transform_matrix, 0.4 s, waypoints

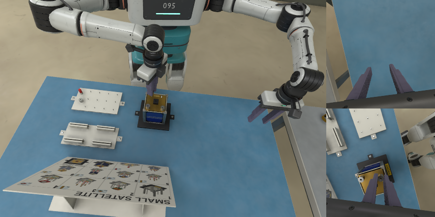R 399 -84 1011, 0 0 -100, -79 61 0, 17. L 559 350 988, 0 0 -100, -20 -98 0, 52. Base. Camera 834 -138 1603, -50 13 -86, 12 99 8
right matrix: -0.614 -0.789 -0.002 0.399 -0.789 0.614 0.002 -0.084 0.000 0.003 -1.000 1.011; gripper: 0.017
left matrix: 0.979 -0.202 -0.004 0.559 -0.202 -0.979 0.003 0.350 -0.004 -0.002 -1.000 0.988; gripper: 0.052
base: 0.000 0.000 0.000

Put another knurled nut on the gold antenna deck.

right matrix: -0.609 -0.793 0.000 0.399 -0.793 0.609 0.005 -0.084 -0.004 0.003 -1.000 1.009; gripper: 0.000
left matrix: 0.979 -0.202 -0.003 0.559 -0.202 -0.979 0.002 0.350 -0.004 -0.002 -1.000 0.989
